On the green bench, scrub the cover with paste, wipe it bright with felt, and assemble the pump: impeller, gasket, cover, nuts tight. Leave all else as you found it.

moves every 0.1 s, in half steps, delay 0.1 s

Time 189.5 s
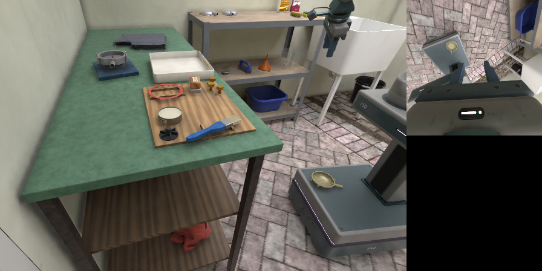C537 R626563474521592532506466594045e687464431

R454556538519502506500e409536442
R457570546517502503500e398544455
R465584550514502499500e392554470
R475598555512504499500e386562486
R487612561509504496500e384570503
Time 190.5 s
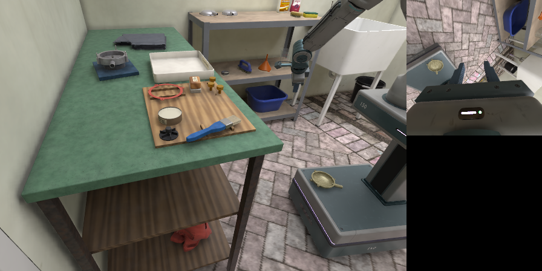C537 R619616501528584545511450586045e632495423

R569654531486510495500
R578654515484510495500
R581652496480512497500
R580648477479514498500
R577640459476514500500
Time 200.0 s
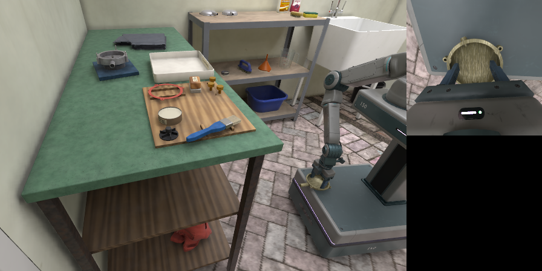C537 R665731455501600500524500403072e675610514

R500502500e492500499
R500500500e483496497
R500494500e479490498
R500488500e478486501
R500482500e485484503
R500482500e495486506
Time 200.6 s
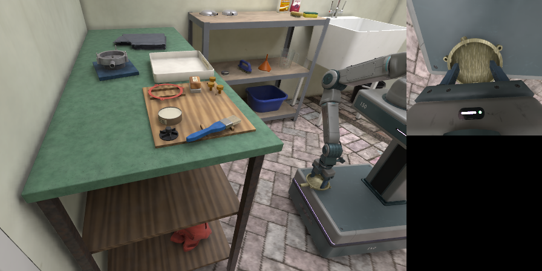C537 R665730455501600500524500403072e671608514

R500482500e497488507
R500484500e499492506
R500488500e498494504
R500494500e500496503
Re500498500
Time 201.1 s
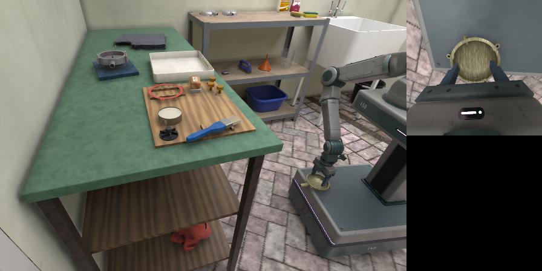C537 R665726455501600500525500403072e670605516

hold
R502500499
hold
hold
hold
R500494500
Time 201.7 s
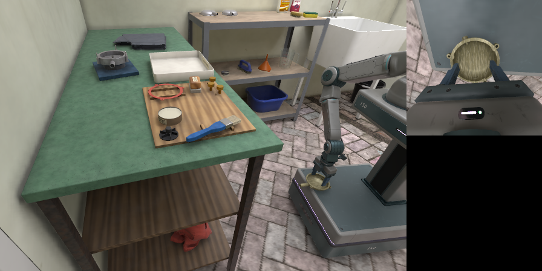C537 R665726455501600500525500403072e670605516

R500486500
R497476500500498500500
R494466499497494500500
R487460499492488496500
R482458498489480491500
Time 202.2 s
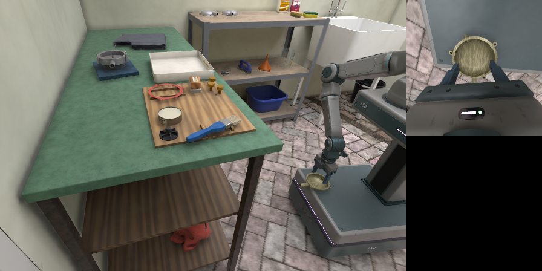C537 R665720455501600499528499404072e669601517

R474458499483472487500
R472460498478466484500
R467460499475464483500
R466462497477464485500
R469466498479468485500
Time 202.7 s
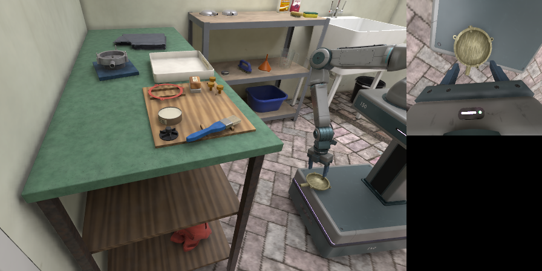C537 R658709454516597484551478417072e648582514

R474472499483472487500e386428400
R477474499485476489500e386440366
R478476501486478491500e384452322
R473476500487480492500e402466309
R478476496489480491500
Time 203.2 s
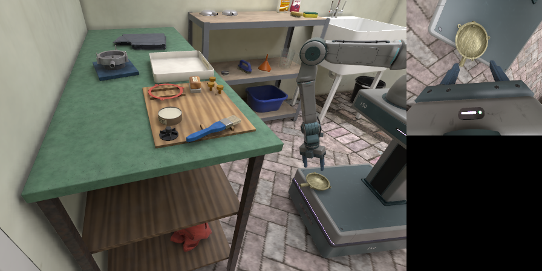C537 R652703453530592476566461436072e618564483

R482474496487480489468
R481470494485474483500
R478464494484470475500
R481462491488470467500
R487462492490474463500
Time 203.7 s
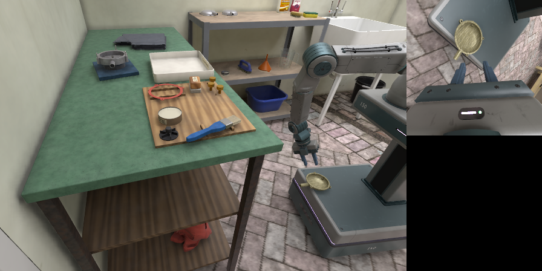C537 R647695452549583473571444457040e607562447

R489460491492474461500
R487460492494474460500
R487460492494474460500
R485458493492474459500
R484458492492474459500
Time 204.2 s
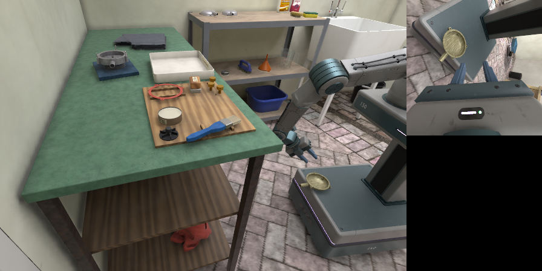C537 R644685451579559484555420476040e609569426

R484460492492474459500
R485460493492476461500
R484458495492476461500
R483458493491474460500
R481460494494474460500
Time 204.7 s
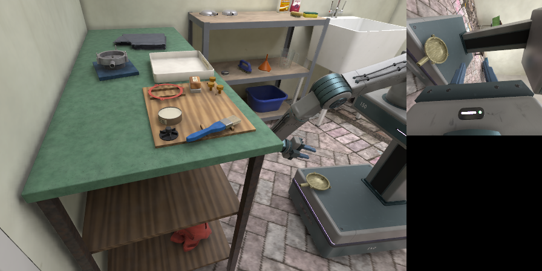C537 R639674449596527502527404492040e612579420

R482464496494478465500
R485468496495482469500
R490478497495488476500
R493486497497492485500
hold
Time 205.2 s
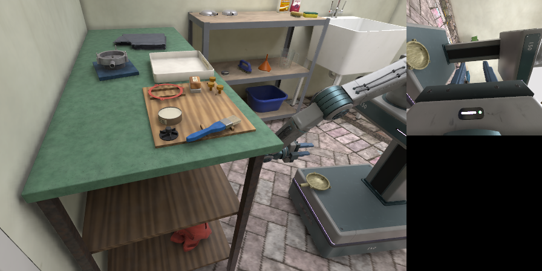C537 R635666449598501517502400500040e615588417

hold
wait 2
R500504500
R500514500e502514496
R500524500e501524494
R500532500e499532496
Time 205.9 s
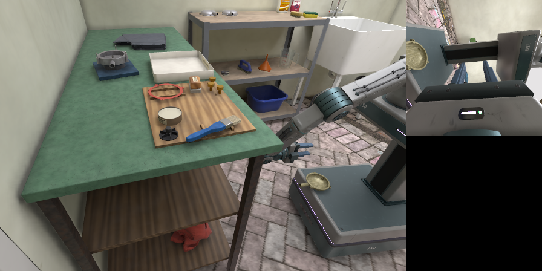C537 R635667448598500518500400500040e615590417

R500538500e499538498
R500548500e501548502
R500556500e504556505
R500554500e504554505
R501548502e501548502
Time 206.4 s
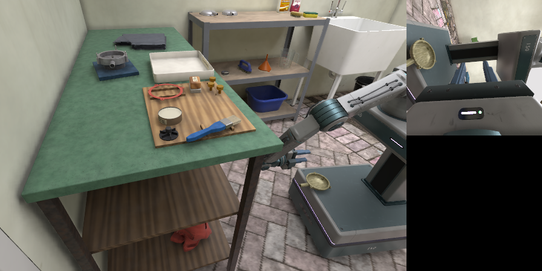C537 R635678448598500518500400500040e616602417

R500544500e499542498
R500546500e500546500
R500544500e500542500
R500544500e500544500
R500544500e500544500
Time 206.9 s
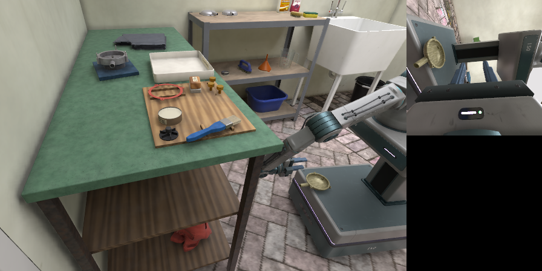C537 R635690449598500518500400500040e616614417

R500544500e502544499
R500542500e499540498
R500544500e499542498
R500546500e499544498
R500546500e500546500
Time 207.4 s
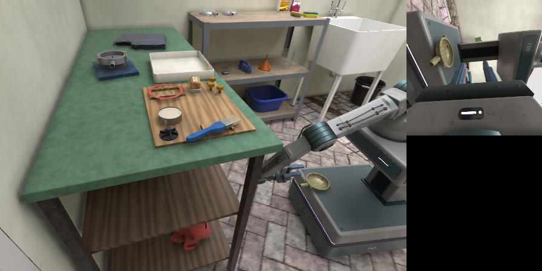C537 R635702448598500518500400500040e616625417

R500546500e500546500
R500544500e500544500
R500544500e500544500
R500546500e500544500
R500548500e500546500
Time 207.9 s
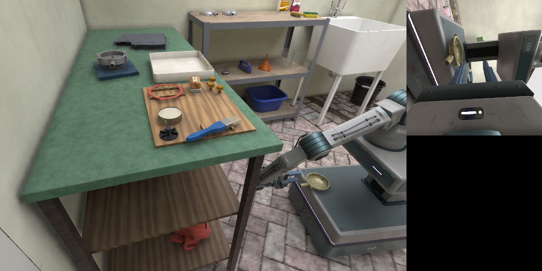C537 R635714448598500518500400500040e616637417

R501548502e500548500
R500546500e500546497
R500546500e500546497
R500544500e499542498
R500538500e498536497
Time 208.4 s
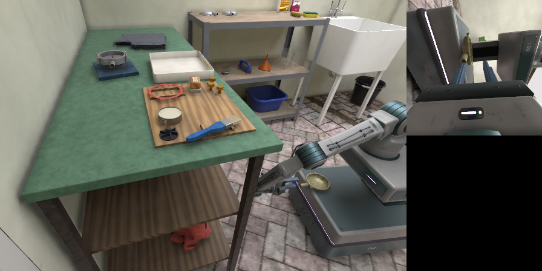C537 R635726448598500518500400500040e616649417

R500528500e496528495
R500518500e499518496
R500510500e500510500
hold
hold
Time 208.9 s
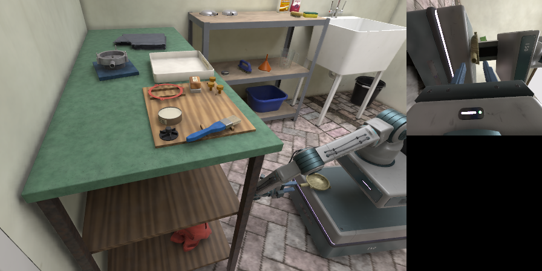C537 R635732449598500518500400500040e615656416

hold
R503500500500500500490
R504500499
R512500499500498500500
R517500500
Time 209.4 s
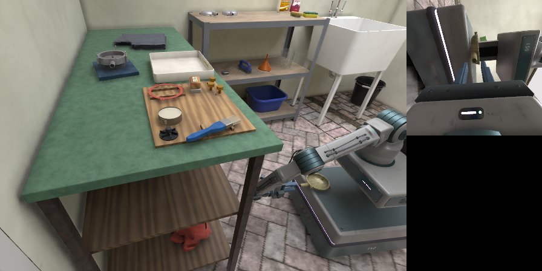C537 R636732448598500518500400500030e615656416

R520500500
R520500503
R521502505
R522502504
R522500504
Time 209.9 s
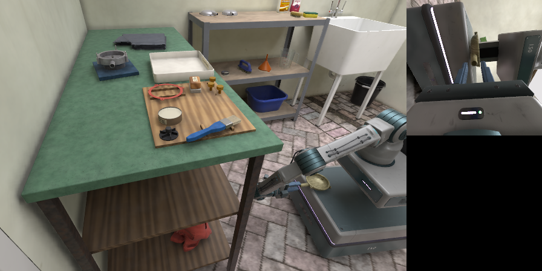C537 R641733449598500519500400500030e615654414

R521500505
R521500505
R520500503
R520500503
R517500503
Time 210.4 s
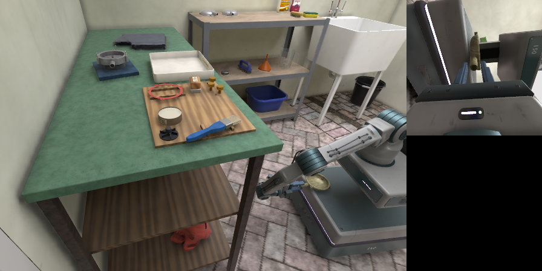C537 R646732450598500519500400500030e615653412

R512502503
R507500503
hold
hold
hold
Re506506488
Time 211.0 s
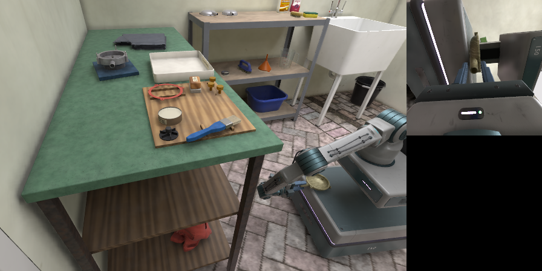C537 R649732451598500519500400500030e615652412

Re517518468
Re526526454
R499500498e530530453
Re524524465
R502500499
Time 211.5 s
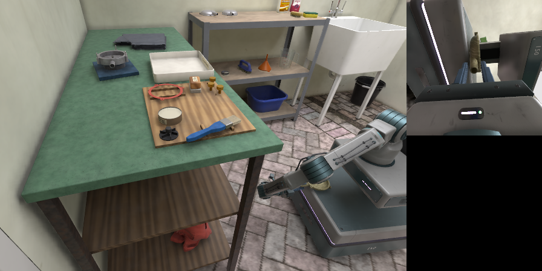C537 R649732451598500519500400500030e620657404

R506500501e498498501
R507500503
R509500506
R512500506
R514500505
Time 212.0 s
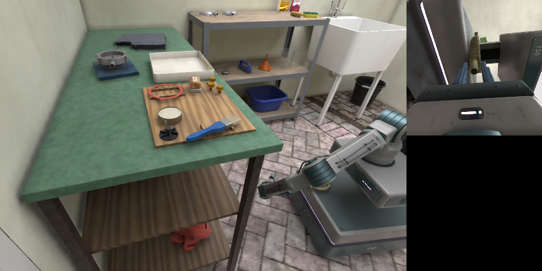C537 R650733451598500519500400500030e621658402

R512500503
R510500503
R506500501e504504495
R504500502e507506490
Re507506493
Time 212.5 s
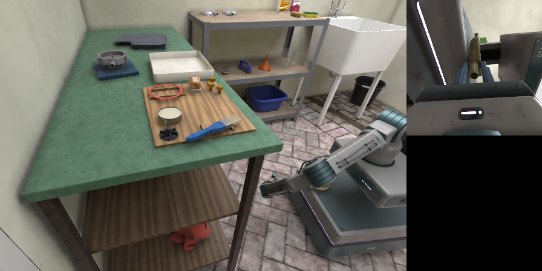C537 R653732452598500519500400500030e621658402

hold
hold
R500500500498500501469
hold
R500500500500500500500
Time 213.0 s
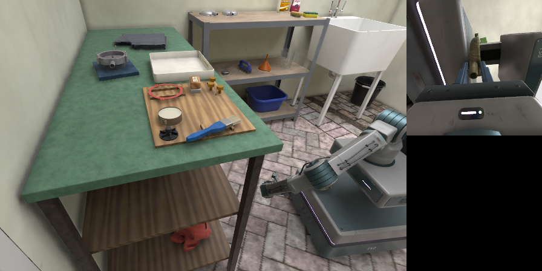C537 R653733452598501519500400500018e622658401

hold
hold
hold
R500496500
R500494500
R500490500
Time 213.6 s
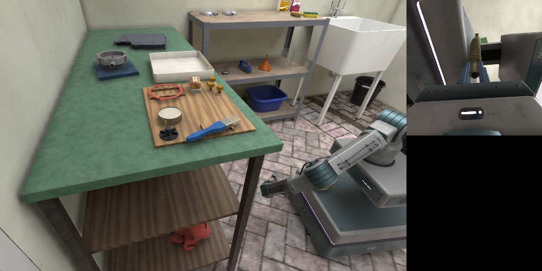C537 R653732452598501519501400500018e622658401

R500488500
R500486500
R500484500500500497500
R502482499
R502484499
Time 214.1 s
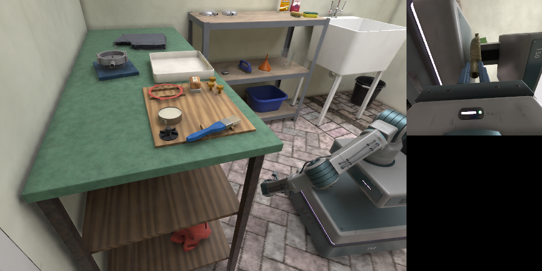C537 R653729452598500519500400500018e622656400

R500490500
R498494501
hold
hold
hold
R503496500
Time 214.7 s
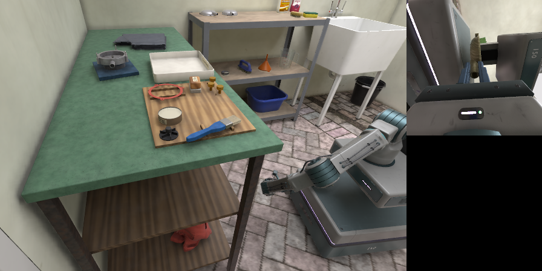C537 R653727452598500519500400500018e621654399

R502492499
R500484500e500488500
R498478501e501480502
R500470500e501472502
R500464500e501466502
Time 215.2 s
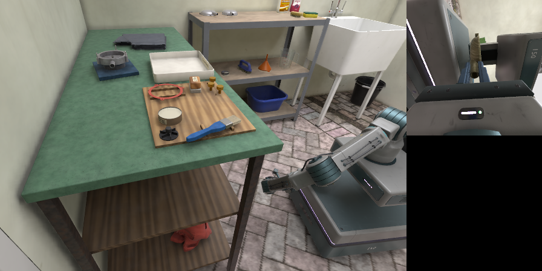C537 R653724452598500519500400500018e621651398

R500456500e500458500
R500450500e499454498
R500446500e498450497
R500450500e499454498
R500458500e500460500
